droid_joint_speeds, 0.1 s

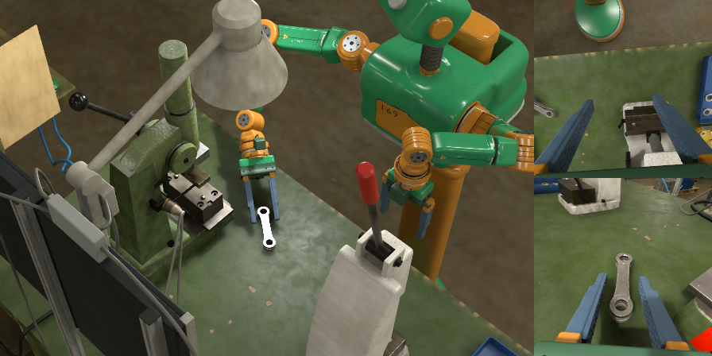R joints 66 74 -104 104 9 17 -124, 413 -142 928, 54 72 -42, 80 -61 -1, 42. L joints 145 38 -120 94 132 -96 47, 335 165 1133, 0 0 -100, 0 100 0, 80. Torso joints 824. Camera 1261 683 2582, -44 -43 -79, -69 73 -1

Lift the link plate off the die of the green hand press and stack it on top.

[0.74, 0.22, -0.47, 0.29, -0.53, -0.04, 0.74, 0.31, 0.00, 0.00, 0.00, 0.00, 0.00, 0.00, 0.00, 0.00, 0.000]
